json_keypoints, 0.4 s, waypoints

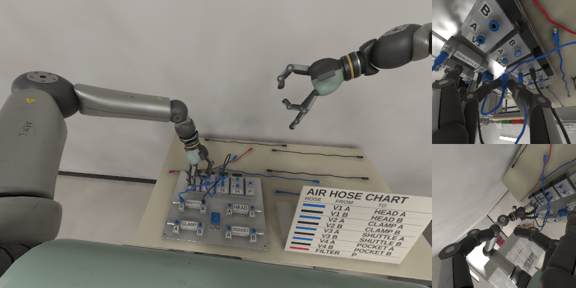R 559 -152 1314, 19 76 -62, -59 -41 -69, 31, tips 0 -25 129, 23 102 129, 0 23 130, -23 103 129. L 438 83 984, -33 -34 -88, 71 -70 0, 7, tips 0 14 145, 23 -78 145, 0 -11 146, -23 -78 145. Base. Head 6 49. Camera 133 7 1556, 65 7 -76, 10 -99 0
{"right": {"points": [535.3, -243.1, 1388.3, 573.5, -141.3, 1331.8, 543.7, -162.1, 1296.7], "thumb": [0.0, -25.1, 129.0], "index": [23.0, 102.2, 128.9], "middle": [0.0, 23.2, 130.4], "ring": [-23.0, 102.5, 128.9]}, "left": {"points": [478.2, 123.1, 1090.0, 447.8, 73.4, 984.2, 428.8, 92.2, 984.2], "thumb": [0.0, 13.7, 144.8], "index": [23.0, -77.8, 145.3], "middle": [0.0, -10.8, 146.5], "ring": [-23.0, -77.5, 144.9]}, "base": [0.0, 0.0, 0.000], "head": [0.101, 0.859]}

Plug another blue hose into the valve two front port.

{"right": {"points": [535.4, -243.2, 1388.3, 573.6, -141.3, 1331.8, 543.8, -162.1, 1296.8], "thumb": [0.0, -24.8, 128.4], "index": [23.0, 101.6, 129.3], "middle": [0.0, 23.3, 130.4], "ring": [-23.0, 102.1, 129.4]}, "left": {"points": [472.5, 117.8, 1079.3, 440.0, 70.5, 973.5, 425.8, 84.6, 973.5], "thumb": [0.0, 6.8, 142.4], "index": [23.0, -77.6, 145.3], "middle": [0.0, 1.4, 141.2], "ring": [-23.0, -77.2, 145.0]}, "base": [0.1, 0.0, 0.000], "head": [0.102, 0.856]}
